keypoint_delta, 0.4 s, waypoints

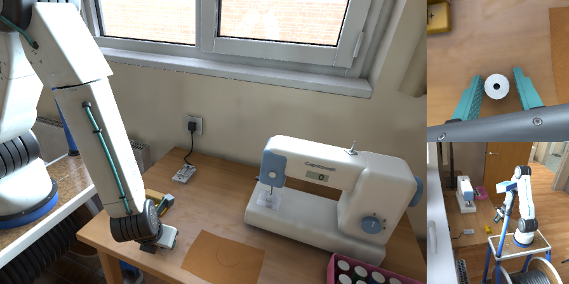R -120 596 471, 13 87 47, 96 0 -27, 42. Camera 611, 2 49 87, 100 -4 0

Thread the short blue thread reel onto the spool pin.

R500501500538500489462500511
